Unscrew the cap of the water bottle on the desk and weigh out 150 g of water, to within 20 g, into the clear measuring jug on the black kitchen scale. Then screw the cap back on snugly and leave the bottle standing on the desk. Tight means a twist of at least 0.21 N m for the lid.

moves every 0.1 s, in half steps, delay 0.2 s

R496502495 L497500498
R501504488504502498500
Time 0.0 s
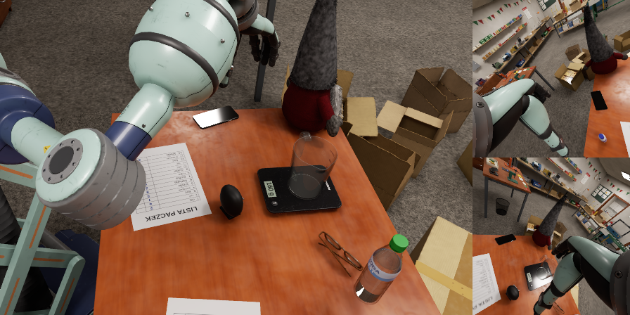C544 R514593410500600501559499581096t515488623i521606624m504606625r487607622e466581321 L436590506501600500442501419096t515512623i521394624m504394625r487393622e345561516

R509514482510508499500
R520522470518516498500
R528532461523524498500
R533538455527528499500
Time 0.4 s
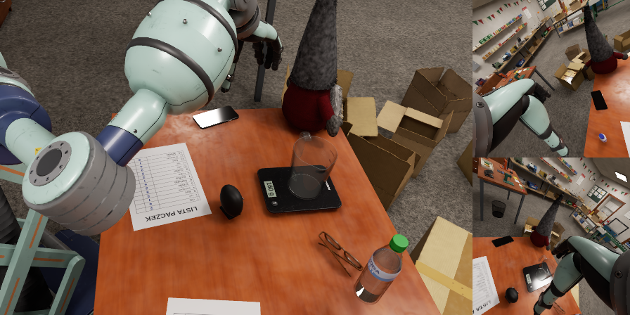C544 R517596408501600508564494577096t515488623i521606624m504606625r487607622e461580316 L436590507501600500442501419096t515512623i521394624m504394625r487393622e345561516

R534542453530528498500
R535542451530528498500
R534540453527528499500
R533540455527528499500
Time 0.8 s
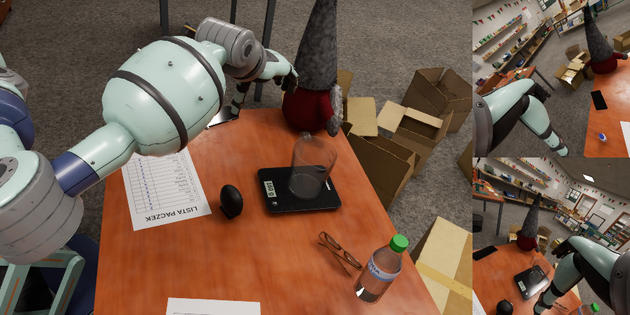C544 R525604399505596528578479559096t515488623i521606624m504606625r487607622e449580308 L436590506501600500442501419096t515512623i521394624m504394625r487393622e345561516

R533540455527528499500
R534540453527528499500
R533540455527526499500
R534540453528528497500
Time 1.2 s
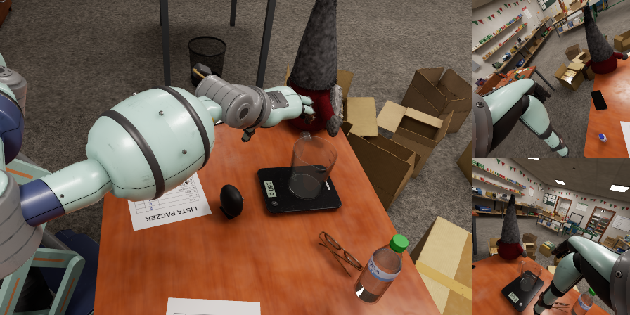C544 R531612392512590543586470540096t515488623i521606624m504606625r487607622e443582304 L436590506501600500442501419096t515512623i521394624m504394625r487393622e345561516

R535540451527528499500e511500505
R534542453527528499500e517516504
R533540455527528499500e520552499
R532540456527526499500e519590493
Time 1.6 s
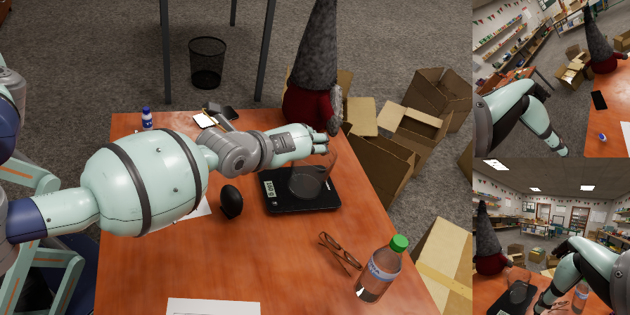C544 R540621383524578558592463512096t515488623i521606624m504606625r487607622e438583302 L436590506501600500442501419096t515512623i521394624m504394625r487393622e345561516

R534540456529526500500e521620494
R536540457530528498500e515622503
R535542458529528500500e517622511
R534538460527528499500e514624519
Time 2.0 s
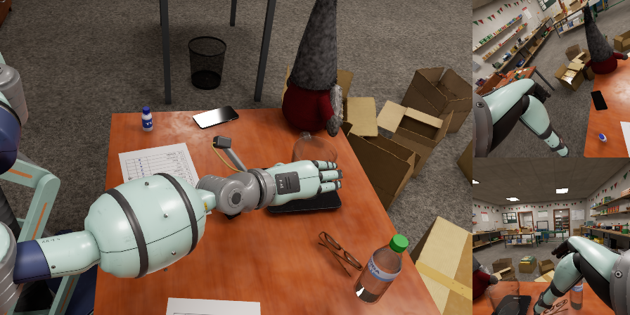C544 R548630374537565567592462486096t515488623i521606624m504606625r487607622e437602299 L436590506501600500442501419096t515512623i521394624m504394625r487393622e345561516

R534540460527528499500e510628528
R532540459527528499500e512624539
R532540459527528499500e514618548
R534542460528528497500e516614556
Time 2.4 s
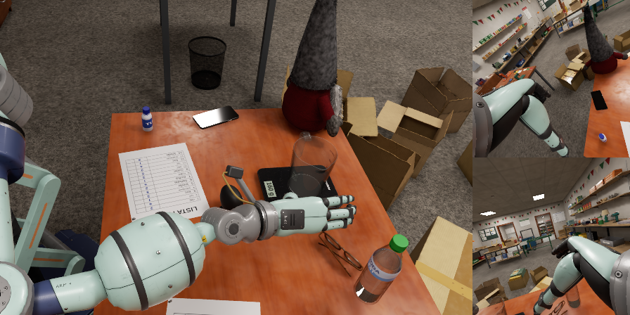C544 R555637368549552570587466464096t515488623i521606624m504606625r487607622e436621301 L436590506501600500442501419096t515512623i521394624m504394625r487393622e345561516

R533542462528528497500
R533540462529528500500
R533542462529528500500
R533542462527528499500e523582580
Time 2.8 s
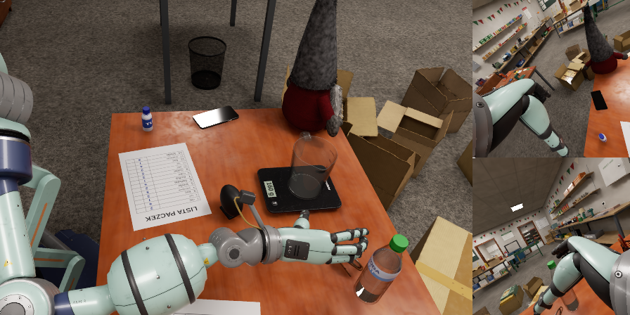C544 R564647358565535567575477438096t515488623i521606624m504606625r487607622e435648313 L436590506501600500442501419096t515512623i521394624m504394625r487393622e345561516

R533542462527528499500e528566577
R532538463527526499500e530550570
R527534467524524499500e529540565
R521528473520520499500e527530557
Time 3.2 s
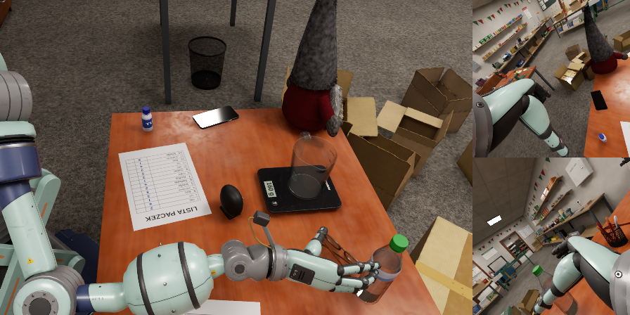C544 R571655351578522559561491422096t515488623i521606624m504606625r487607622e438661326 L436590506501600500442501419096t515512623i521394624m504394625r487393622e345561516

R514522478514514500500
R510512485510508499500
hold
R498500496500502500500
